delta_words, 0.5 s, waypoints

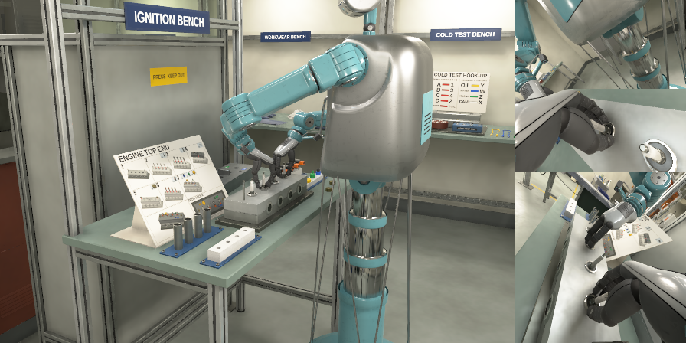R 103 467 1787, 1 100 1, -87 1 -49, 22, tips 15 28 124, 24 65 125, 6 65 125. L 21 466 1635, -1 100 -1, -89 -1 -45, 22, tips 15 -28 125, 24 -65 125, 6 -66 125. Base. Camera 572, 0 25 97, 100 0 0

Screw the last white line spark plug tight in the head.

R left 3 up 1 away 1 tipnear 1 ccw 50 open 1t500499500i500501500m500500500 L right 4 away 1 ccw 50t500501499i500500500m500499500 B500500500
